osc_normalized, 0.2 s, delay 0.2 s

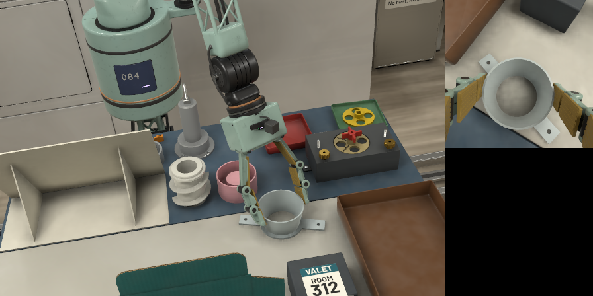R 855 336 60, 44 18 -88, 38 -93 0, 108. Camera 1817 169 1037, -78 4 -63, 13 99 -10

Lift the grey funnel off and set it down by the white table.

[-0.004, -0.003, -0.004, 0.000, 0.000, 0.000, -0.46]
